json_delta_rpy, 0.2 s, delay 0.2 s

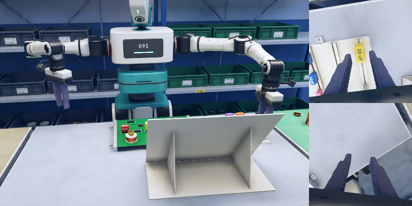R 330 -390 958, 0 0 -100, -69 -73 0, 40. L 532 480 894, 0 0 -100, 100 0 0, 39. Base. Camera 1439 -119 1423, -91 12 -40, 14 99 0

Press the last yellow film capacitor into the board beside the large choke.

{"left": {"position": {"x": -0.3, "y": 0.0, "z": -13.0}}}
